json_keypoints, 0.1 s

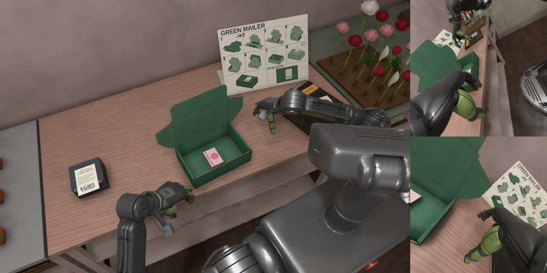R 491 -187 944, 0 -1 -100, 100 -2 0, 96, tips 15 -9 124, 24 102 125, 7 102 125, -10 41 66, -21 39 59. L 324 249 959, 1 -8 -100, -34 94 -7, 50, tips 15 -14 124, 24 -79 125, 7 -79 125, -10 -41 66, -21 -39 59. Base. Camera -51 309 1806, 55 -24 -80, -47 -88 -6
{"right": {"points": [491.0, -186.3, 1063.7, 432.6, -185.9, 943.9, 548.5, -188.7, 943.5], "thumb": [15.0, -8.9, 124.0], "index": [24.0, 102.2, 125.5], "middle": [6.6, 102.1, 125.3], "ring": [-10.0, 40.5, 66.0], "little": [-21.1, 39.1, 59.3]}, "left": {"points": [323.5, 258.0, 1079.0, 312.5, 281.8, 956.8, 336.3, 216.1, 961.9], "thumb": [14.8, -13.8, 124.3], "index": [23.7, -79.0, 125.5], "middle": [6.6, -78.8, 125.1], "ring": [-10.1, -40.6, 66.3], "little": [-21.1, -39.0, 59.4]}, "base": [0.0, 0.0, 0.000]}

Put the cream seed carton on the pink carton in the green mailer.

{"right": {"points": [493.9, -237.9, 1062.7, 435.5, -236.5, 943.0, 551.2, -241.4, 942.5], "thumb": [15.1, -8.8, 124.0], "index": [23.9, 102.1, 125.5], "middle": [6.6, 102.3, 125.2], "ring": [-10.0, 40.6, 66.0], "little": [-20.8, 39.1, 59.4]}, "left": {"points": [323.3, 257.8, 1079.1, 312.3, 281.6, 956.8, 336.1, 215.9, 962.0], "thumb": [14.9, -13.9, 124.3], "index": [23.2, -78.9, 125.1], "middle": [6.5, -78.8, 125.0], "ring": [-10.1, -40.6, 66.4], "little": [-21.6, -39.4, 58.9]}}
